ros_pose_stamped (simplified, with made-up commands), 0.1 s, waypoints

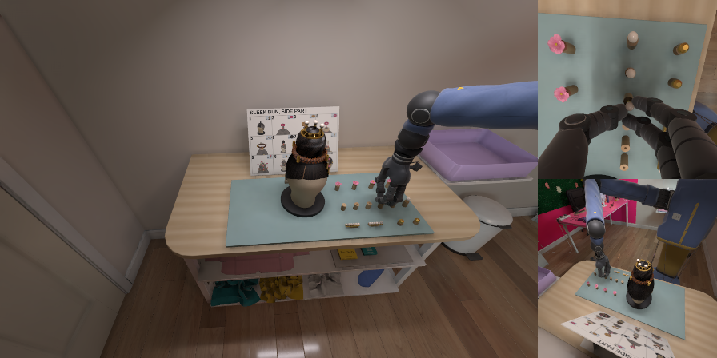R 775 -299 66, 0 0 -100, -96 -26 0, 0, tips 0 -11 175, 15 16 178, -15 2 175. Base. Camera 140 10 658, 73 15 -66, 20 -98 -1
pose: {position: {x: 0.7746, y: -0.2994, z: 0.0657}, orientation: {x: -0.795, y: 0.607, z: 0.003, w: 0.000}}
gripper: {position: 0.0000}
thumb: {thumb_x: 0.0000, thumb_y: -0.0109, thumb_z: 0.1748}
index: {index_x: 0.0152, index_y: 0.0160, index_z: 0.1780}
middle: {middle_x: -0.0152, middle_y: 0.0020, middle_z: 0.1746}
base: {forward: 0.0000, left: 0.0000, turn_left: 0.000}

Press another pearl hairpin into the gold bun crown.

pose: {position: {x: 0.7733, y: -0.2904, z: 0.1231}, orientation: {x: -0.792, y: 0.610, z: 0.002, w: -0.002}}
thumb: {thumb_x: 0.0000, thumb_y: 0.0003, thumb_z: 0.1693}
index: {index_x: 0.0152, index_y: 0.0010, index_z: 0.1721}
middle: {middle_x: -0.0152, middle_y: -0.0007, middle_z: 0.1726}
base: {forward: 0.0000, left: -0.0003, turn_left: 0.000}
